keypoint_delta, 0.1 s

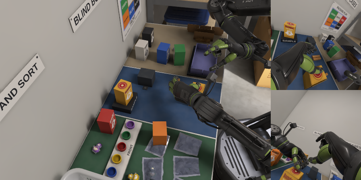R 239 583 632, -88 37 -30, -39 -92 0, 47, tips 15 4 125, 15 89 126, 6 43 74, -10 40 66, -21 39 60. L 160 680 619, 31 49 81, 93 1 -36, 72, tips 15 -3 124, 21 -90 125, 4 -90 126, -13 -91 122, -28 -92 108. Base. Camera 789, -6 75 65, 100 7 0

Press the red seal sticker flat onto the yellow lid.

R500500500498496500502504500t500501500i500500500m500500499r500500500l500500500 L498503492499499500499499500t499500500i500500500m500499500r500500500l500500500 B500500500
